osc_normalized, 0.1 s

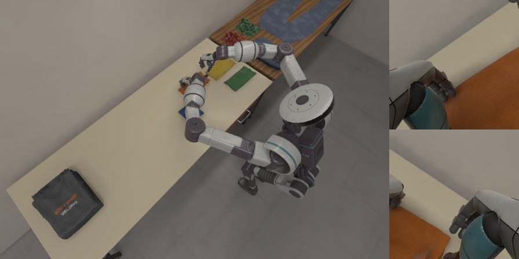R 906 -139 937, 0 0 -100, 100 0 0, 38, tips 21 29 153, 30 87 155, 6 87 155. L 928 42 825, 0 1 -100, -100 0 0, 75, tips 21 -10 152, 30 -105 154, 6 -105 154. Base. Camera 218 776 2178, 28 -33 -90, -73 -68 2

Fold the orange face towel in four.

[0.000, 0.000, 0.000, 0.000, 0.000, 0.000, 0.35, 0.000, 0.000, 0.000, 0.000, 0.000, 0.000, 0.000, 0.000, 0.000, -0.007, 0.000, 0.004, 0.000, 0.000, 0.000, -0.50, 0.001, 0.012, -0.003, 0.000, -0.018, -0.003, 0.000, -0.018, -0.002, 0.000, 0.000, 0.000]
